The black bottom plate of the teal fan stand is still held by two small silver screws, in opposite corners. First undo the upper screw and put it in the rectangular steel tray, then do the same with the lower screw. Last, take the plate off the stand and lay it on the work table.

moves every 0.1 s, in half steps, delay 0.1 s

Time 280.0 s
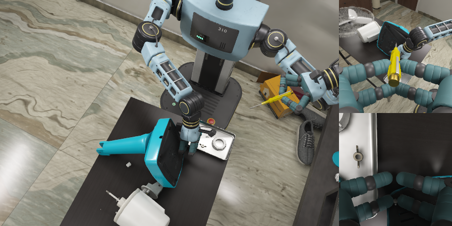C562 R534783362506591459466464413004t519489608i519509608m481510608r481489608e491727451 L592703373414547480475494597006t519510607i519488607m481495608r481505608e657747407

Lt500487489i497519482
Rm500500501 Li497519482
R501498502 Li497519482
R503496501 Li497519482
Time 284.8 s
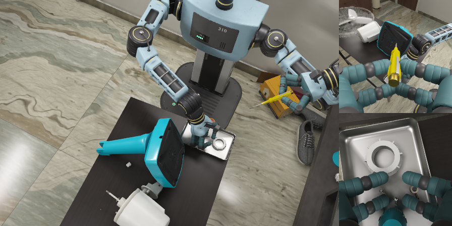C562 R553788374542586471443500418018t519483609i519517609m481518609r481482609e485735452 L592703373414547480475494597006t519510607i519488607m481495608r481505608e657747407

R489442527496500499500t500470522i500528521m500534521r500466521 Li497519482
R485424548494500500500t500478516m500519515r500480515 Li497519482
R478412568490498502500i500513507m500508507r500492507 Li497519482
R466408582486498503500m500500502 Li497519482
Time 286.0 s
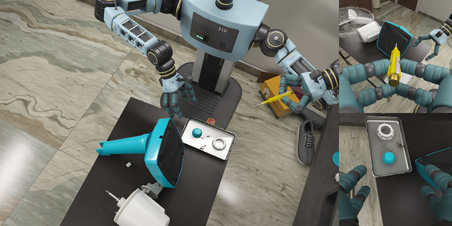C562 R523757397541576449446475420083t519450631i519550631m481550631r481450631e454722482 L592703373414547480475494597006t519510607i519488607m481495608r481505608e657747407

R365468498472498504500 Li497519482
R366478472472498504500 Li497519482
R370486451470498505500 Li497519482
R372492440470498505500 Li497519482
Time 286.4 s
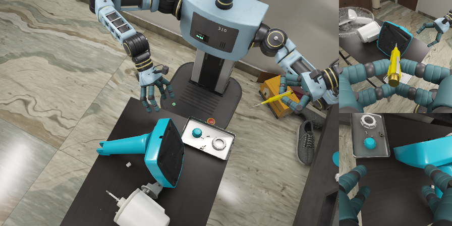C562 R503751396541567438447462424083t519450631i519550631m481550631r481450631e446727496 L592703373414547480475494597006t519510607i519488607m481495608r481505608e657747407

R374494435470498505500 Li497519482
R378498431472498504500e498528494 Li497519482
R404510422474498503500 Li497519482
R437524414480500503500 Li497519482
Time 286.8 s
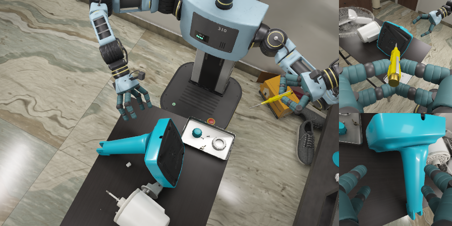C562 R483750385541558429450450430083t519450631i519550631m481550631r481450631e445733498 L591703373414547480475494597006t519510607i519488607m481495608r481505608e657747407

R475534418486500503500 Li497519482
R502538429 Li497519482
R513530453 Li497519482
R512516474 Li497519482
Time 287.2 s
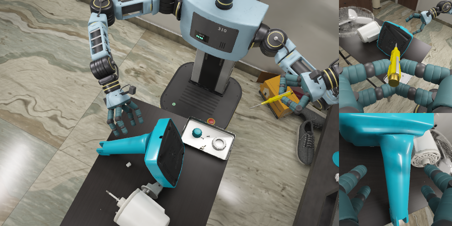C562 R478755372541553426451444433083t519450631i519550631m481550631r481450631e447736490 L592703373414547480475494597006t519510607i519488607m481495608r481505608e657747407

Li497519482
Li497519482
Li497519482
R501500502 Li497519482
Li497519482
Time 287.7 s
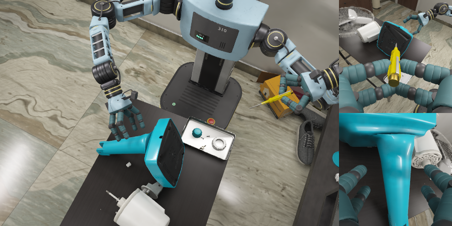C562 R479757370540553425451444434083t519450631i519550631m481550631r481450631e448737487 L592703373414547480475494597006t519510607i519488607m481495608r481505608e657747407

Li497519482
R504504494 Li497519482
R513516478 Li497519482
R525530457 Li497519482
R535544438 Li497519482
R538548433 Li497519482
